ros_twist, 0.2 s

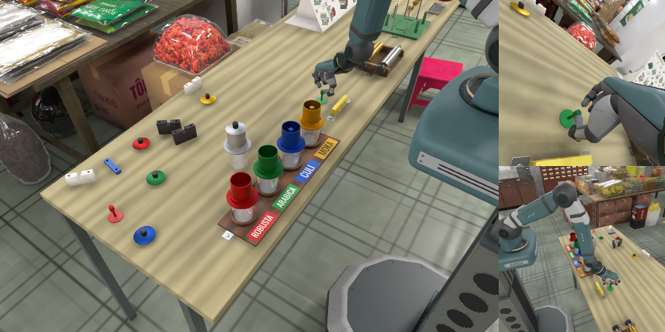R 546 -177 38, 3 -1 -100, 93 -37 3, 12, tips 18 27 107, 18 66 108, 6 44 74. Base. Camera -3 754 775, 49 -50 -71, -75 -66 -5

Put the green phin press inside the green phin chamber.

twist: {linear: {x: 0.002, y: 0.004, z: -0.019}, angular: {x: 0.00, y: 0.00, z: 0.00}}
gripper: {position: 0.009}
thumb: {thumb_x: 0.000, thumb_y: 0.000, thumb_z: 0.000}
index: {index_x: 0.004, index_y: -0.017, index_z: 0.000}
middle: {middle_x: 0.000, middle_y: 0.000, middle_z: 0.000}
cmd_vel: {linear: {x: 0.000, y: 0.000}, angular: {z: 0.00}}
